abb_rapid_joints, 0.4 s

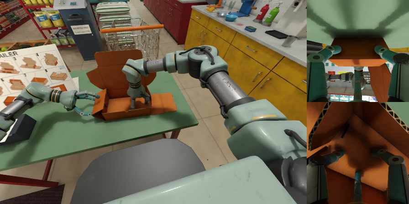R joints 90 14 -106 82 -114 87 134, 533 -36 17, 0 1 -100, 3 100 1, 75, tips 0 -46 147, 39 23 147, -39 23 146. L joints 64 44 -70 64 -72 91 3, 551 190 70, -9 -87 -48, 89 15 -44, 92, tips 0 54 146, 47 -27 146, -47 -27 146. Torso joints 318. Base. Camera 98 -18 548, 62 -16 -77, -25 -97 0
T_ROB_R: MoveAbsJ [89.5,13.8,-106.0,81.8,-113.6,87.5,134.0], vmax, fine, tool0;
T_ROB_R: g_MoveTo 75.2;
T_ROB_R: Set_thumb [0.0,-45.8,146.8];
T_ROB_R: Set_index [39.3,22.8,146.7];
T_ROB_R: Set_middle [-39.4,23.0,146.4];
T_ROB_L: MoveAbsJ [63.8,44.1,-69.7,63.9,-72.3,91.0,2.5], vmax, fine, tool0;
T_ROB_L: g_MoveTo 92.3;
T_ROB_L: Set_thumb [0.0,54.3,146.4];
T_ROB_L: Set_index [46.7,-27.1,146.4];
T_ROB_L: Set_middle [-46.8,-27.4,146.2];
Set_torso [318.1];
Set_base [0.0,0.0,0.0];

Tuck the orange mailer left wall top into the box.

T_ROB_R: MoveAbsJ [88.7,13.4,-106.7,81.5,-114.4,86.9,134.6], vmax, fine, tool0;
T_ROB_R: g_MoveTo 70.8;
T_ROB_R: Set_thumb [0.0,-42.6,145.9];
T_ROB_R: Set_index [35.9,23.6,147.7];
T_ROB_R: Set_middle [-38.3,24.7,146.9];
T_ROB_L: MoveAbsJ [71.0,42.4,-76.5,78.4,-86.0,80.8,26.9], vmax, fine, tool0;
T_ROB_L: g_MoveTo 92.5;
T_ROB_L: Set_thumb [0.0,54.2,146.4];
T_ROB_L: Set_index [46.9,-27.1,146.1];
T_ROB_L: Set_middle [-47.0,-27.1,146.0];
